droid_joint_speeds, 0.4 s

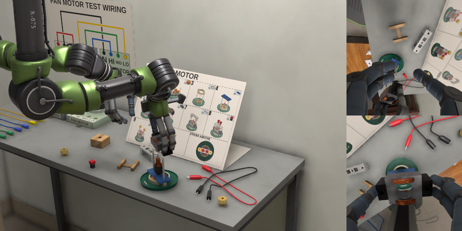R joints -1 -12 103 41 -82 94, 415 -140 152, 9 2 -100, -12 -99 -3, 84, tips 0 -51 145, 12 51 146, -12 51 146. L joints -49 -19 111 -46 -67 -91, 373 8 183, 27 -20 -94, 89 43 16, 30, tips 0 24 146, 12 -23 146, -12 -24 146. Torso joints 832. Base. Camera -265 -1453 855, 44 81 -39, 87 -50 -4

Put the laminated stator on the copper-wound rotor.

[-0.06, 0.05, -0.08, -0.03, -0.04, 0.04, 0.45, 0.000, 0.000, 0.000, 0.000, 0.000, 0.000, 0.000, 0.000, 0.000, 0.00, 0.00, 0.00, 0.00, 0.00, 0.00, 0.76, 0.000, 0.000, 0.000, 0.000, 0.000, 0.000, 0.000, 0.000, 0.000, 0.000, 0.000, 0.000, 0.000]
